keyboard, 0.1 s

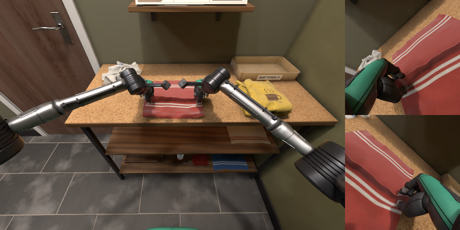R 117 433 494, 0 100 9, -4 -9 99, 3, tips 15 39 123, 22 57 126, 3 57 125, -13 59 123, -30 63 111. L -102 434 492, 0 99 11, -5 11 -99, 3, tips 15 -40 122, 21 -57 126, 4 -59 125, -13 -60 123, -30 -62 110. Base. Head 0 38. Camera 1257, 0 74 68, 100 0 0

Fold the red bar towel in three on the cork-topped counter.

R> w4 i1 z34 thumb 0 -1 -1 index -1 1 -1 middle 0 1 -2 L> r1 w3 i1 z35 thumb 1 1 1 index 0 -2 0 ring 1 2 0
